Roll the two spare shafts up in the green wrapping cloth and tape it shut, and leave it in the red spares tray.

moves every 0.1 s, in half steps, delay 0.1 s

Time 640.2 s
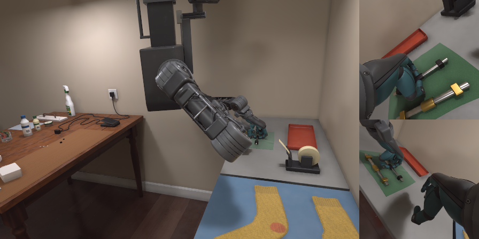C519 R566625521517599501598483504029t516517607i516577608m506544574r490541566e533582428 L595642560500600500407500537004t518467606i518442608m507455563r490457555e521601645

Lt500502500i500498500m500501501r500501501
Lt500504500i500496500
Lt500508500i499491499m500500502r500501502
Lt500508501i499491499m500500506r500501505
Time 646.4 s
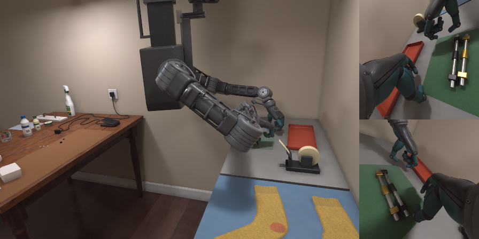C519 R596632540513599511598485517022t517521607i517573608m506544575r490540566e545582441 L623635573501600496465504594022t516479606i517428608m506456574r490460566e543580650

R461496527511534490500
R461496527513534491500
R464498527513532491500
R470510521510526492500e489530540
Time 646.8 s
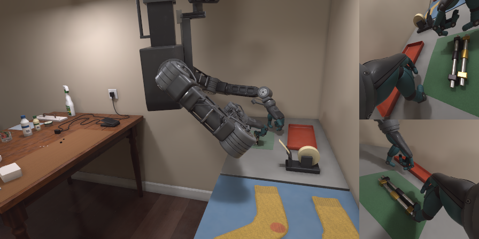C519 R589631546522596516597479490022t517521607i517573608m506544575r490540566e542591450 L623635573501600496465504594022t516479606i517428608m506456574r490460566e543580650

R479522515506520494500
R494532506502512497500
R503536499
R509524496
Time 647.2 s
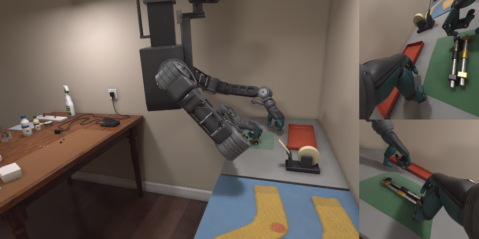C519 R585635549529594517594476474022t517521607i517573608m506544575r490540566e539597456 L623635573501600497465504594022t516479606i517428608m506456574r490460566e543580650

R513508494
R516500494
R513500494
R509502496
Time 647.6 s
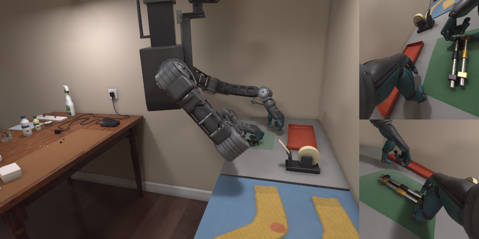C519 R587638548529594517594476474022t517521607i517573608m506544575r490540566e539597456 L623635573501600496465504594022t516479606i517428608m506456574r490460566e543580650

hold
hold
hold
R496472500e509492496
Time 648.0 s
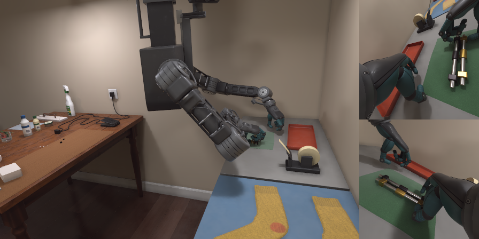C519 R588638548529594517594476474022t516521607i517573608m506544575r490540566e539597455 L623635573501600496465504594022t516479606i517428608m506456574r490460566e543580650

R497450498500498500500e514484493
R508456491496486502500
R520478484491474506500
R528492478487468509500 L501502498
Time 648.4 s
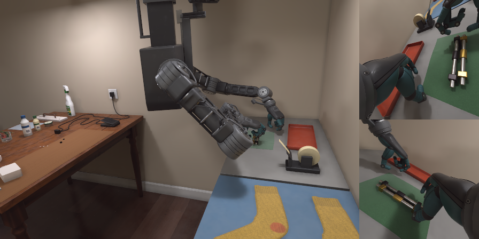C519 R589631547526595517595477481022t516521607i517573608m506544575r490540566e541594453 L623635574501600496465504594022t516479606i517428608m506456574r490460566e543580650

R532498476486466510500 L501502498502500501500
R532500476488466511500 L501502498
R532500476489466510500e515456462
R533500474489466510500 L498502499
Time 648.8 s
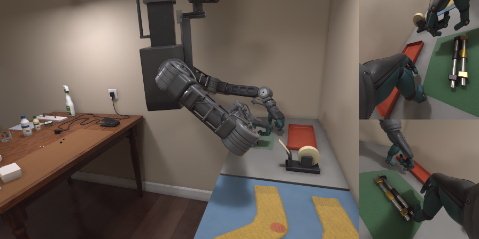C519 R595630542516598513598483507022t516521607i517573608m506544575r490540566e544586445 L623636573501600497465503594022t516479606i517428608m506456574r490460566e544580649

R533500474487466509500
R532500476486466510500 L500502500500498500500
R531502477489466510500
R527508479490472508500 L500506500
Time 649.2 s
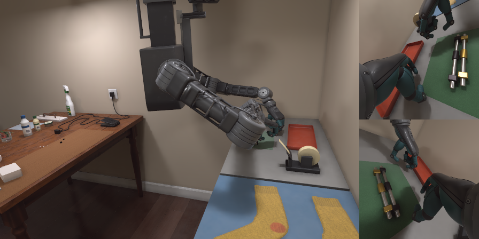C519 R601630536507600506594491533022t516521607i517573608m506544575r490540566e547577438 L623636573501600497464503593022t516479606i517428608m506456574r490460566e544581649

R521518482493478507500 L500512500
R508536491495488504500 L500522500
R500548496499496502500e498508503 L500528500
R496542500 L497526501
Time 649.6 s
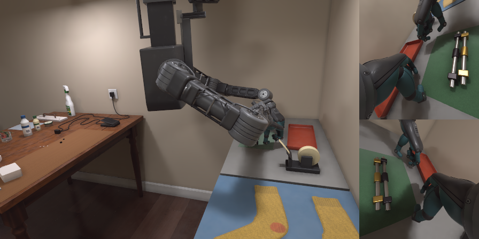C519 R605636533503600502589497545022t516521607i517573608m506544575r490540566e548574437 L623639573501600497464503593022t516479606i517428608m506456574r490460566e543581649

R498524499 L500516500
R499510502 L503506499
hold
Lt501499501
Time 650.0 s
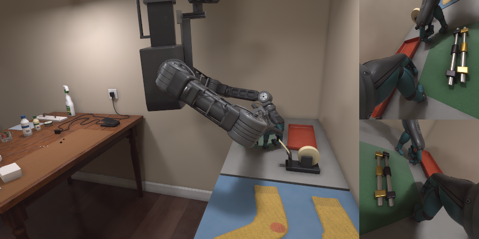C519 R604640533503600502589497545022t516521607i517573608m506544575r490540566e547575438 L623642573501600497464503593022t516479606i517428608m506456574r490460566e543583648

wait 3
R500502500
hold
R498504499
hold
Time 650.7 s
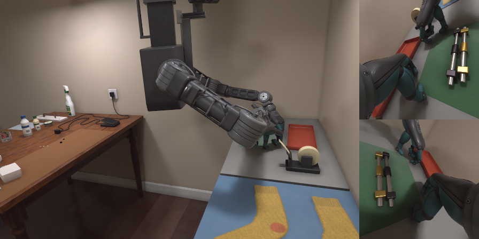C519 R604641533503600502589496545022t516521607i517573608m506544575r490540566e547575438 L623642573501600497464503593022t517479606i517428608m506456574r490460566e543583648

hold
Lt499500500
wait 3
R500502500t500501500
hold
R500504500
hold
Lt500500501
hold
hold
R501502503 L498502496
R504502509 L493502488
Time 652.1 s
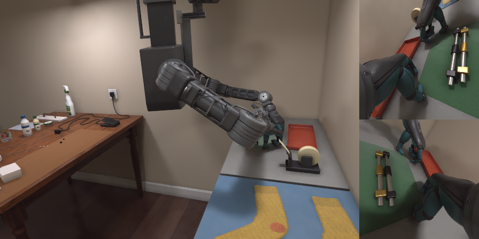C519 R604641533503600502589497545022t516521606i517573608m506544575r490540566e547576438 L623642573501600497464503593022t516479606i517428608m506456574r490460566e543583648

R506502516t501500500 L492502483
R508502517 L491502480
R507502519 L491502480498502499500t501500500
R505502518499500497500 L490502482
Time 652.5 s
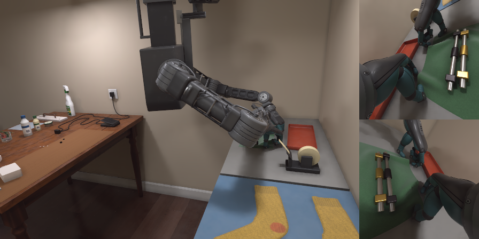C519 R606641536503600502589497545022t517521606i517573608m506544575r490540566e548576440 L622642570501600497464503593022t516479607i517428608m506456574r490460566e543583647

R503502514 L491502487
R502502508 L495502492
R502502501500500500500
Rt500499501
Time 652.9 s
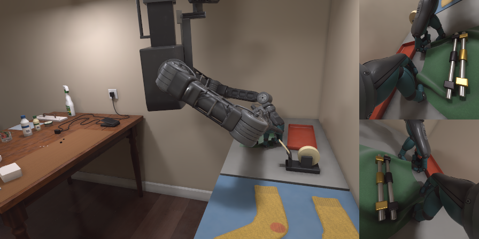C519 R607641539504600502589496545022t517522606i517573608m506544575r490540566e550577443 L621642567502600497465503594021t516478606i517428608m506456574r490460566e543584647

hold
hold
R499502502500492500500t500497501i500502500 Lt500499500i500501500
R497502505500478500500 L499502502
R497504508500468500500t499495501i499503500 L498504503t500498500i500502499
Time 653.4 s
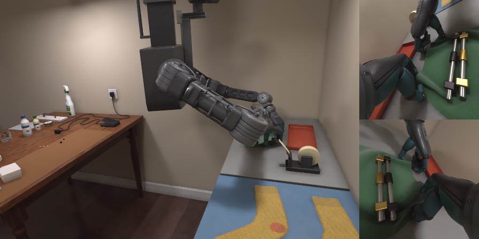C519 R607641539503600502588496547023t517521606i516573608m506544575r490540566e550577443 L621642567501600497465503594021t517478606i517428608m506456574r490460566e543584646

R497504508500464500500t499495501 L498502503499500502500t500496499i500504498m500500498r500500498
R497502508500468500500i500501500 Lt500499500i500501500m500500501r500500501
R497504505502474501500 L499502502t500498500i500503500m500500499r500500499
R494504501502482501500t500502500i500498500m500500499 L498502503t501498501i500500501m500500501r500500501
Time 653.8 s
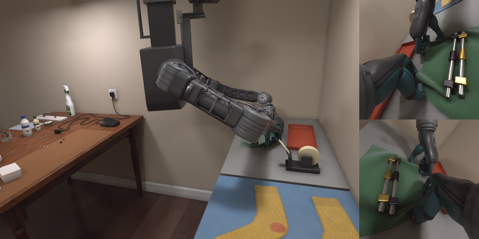C519 R606641541503600502575496566028t516516607i516576608m506544575r490540566e552573442 L621642568501600497465503594017t517475605i517431607m506456573r490460565e543584647

R495504497t501506499i501495499m500500498r500500498 L497502505t500499500i500502499
R494502494t501509498i501493498m500500497r500500497 L497502505t501497501i501504501
Rt501509498i501493498m500500497r500500497 L497502505t501497501
R495502497t501507499i501495499m500500497r500500497 L498502506t501497501i501504501
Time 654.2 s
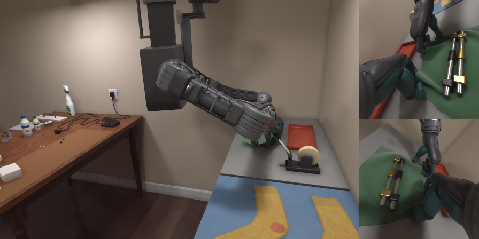C519 R606641541502600502569497572021t516521606i517571607m506544573r490540564e552571441 L620642569501600497465504594013t517473605i517433607m506456574r490460566e543584647

R495502497t500505499i500496499m500500497r500500497 Li500503500
R496502495t500504499i500496499m500500497r500500497 L498502503t500498501i500504500
R496502495t500504499i500496499m500500497r500500497 L497502505t500498501
R498502496t501504500i501496500m500500497r500501497 Lt500498501
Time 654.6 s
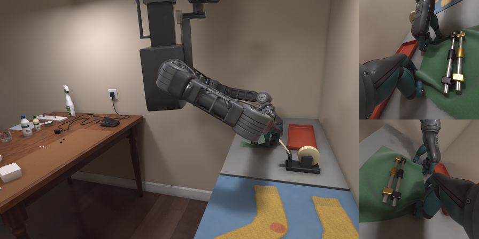C519 R605642540503600503569496572010t517530604i518565605m506544569r490540561e551572440 L620642570501600496465504594007t517469606i518438608m506456574r490460566e542584648

R498504499t501503500m500500497r500501497 Lt500501500i500502499
Ri500498501m500500497 L499502502t500499499i500504498m500500499r500500498
Rt500500501m500501498r500501499 Lt501496498i501507497m500500497r500500497
Ri500500501r500501500 Lt501494498i501507497m500500497r500500497
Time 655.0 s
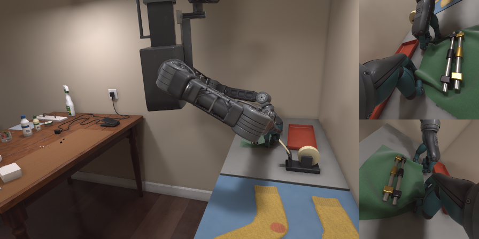C519 R605642539503600503569496572003t518534604i519561605m506544565r490541557e551572440 L620642570501600496465504594003t517466605i518441607m506456574r490460566e542584648

Ri500500501m500500502r500500502 Lt500501502i499497502m500500502r500500502
Ri500500501m500499503r500499503 Lm500500502
R497502501499504502500t500499502m500499504r500499503 L500500500500498500500i499495502m500500502
R496500500497518505500m500500504r500499503 L499500502503492502500m500500501
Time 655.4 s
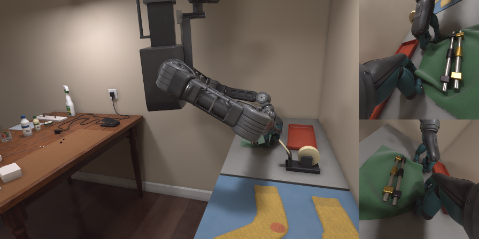C519 R605642540503600503569496572003t518534604i518561606m506544566r490542559e551572440 L620642570501600496465504594000t518464605i518442607m506457573r490460565e542584648

R493500500496530507500r500500503 L498498503508486503500t500502501i500499500
R490498501496536507500i500500501m500500503 L497498505510484504500
R489498502496536507500r500500502 L495498504510484504500
R492496502496534507500m500500502 L495496504508484503500
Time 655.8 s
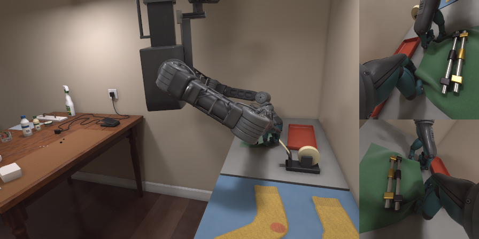C519 R604642539499600501579500561004t517534606i518561607m506544570r490541562e550575442 L620642571499600500459500591002t518466607i518440608m506457574r490460566e542583649

R492496502495534508500 L498496503507482504500t500499500
R493496500495536508500r500500501 L498496503507484504500
R494496501496534507500t500502499i500498499 L498496503507484504500t500495500i501505500
R496496500497534505500t500505498i500495498m500500499r500500499e508506521 L498496503507482504500
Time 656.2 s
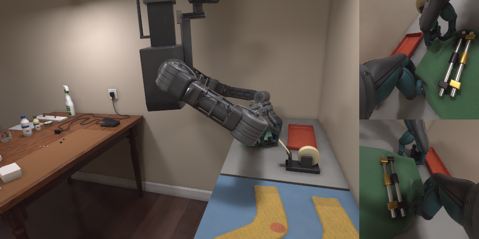C519 R601641540493600499592507539004t517533606i518561608m506544572r490541563e551578446 L619641572496600505448493585003t518466607i518440608m506457574r490460566e542582650

R496496500500534504500t501507497i501493497m500500497r500500497 L500496504504478505500i500505500
R498496496502534501500t501507497m500500497 L501496506498474503500i500505500
R500496496506534499500i501496498m500500497r500500497 L503496507493470503500t500499500i501505500
R502496494508532498500t500503499m500500497r500500497 L501496506492466502500t500497500i501505499
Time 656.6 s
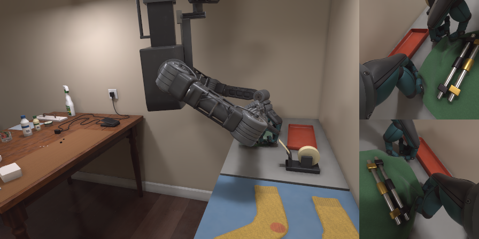C519 R600640539489599501599511511000t518539604i519555605m506543569r490541561e551580449 L618640573491599507434489575000t518461607i519446608m506457574r490460566e542582650

R503496492509532496500t500503499i500497499m500500497 L503496507492466502500t500495499i501505498
R503496492508532495500t500504499i500496499m500500497r500501497 L503496507491468504500t500497499i500501499
R503498495507528497500m500500497 L502496508493472503500t500496497i500504497r500500499
R502498497504516498500t501505498i501495498m500501498 Lt501493495i501507495m500500497r500500497
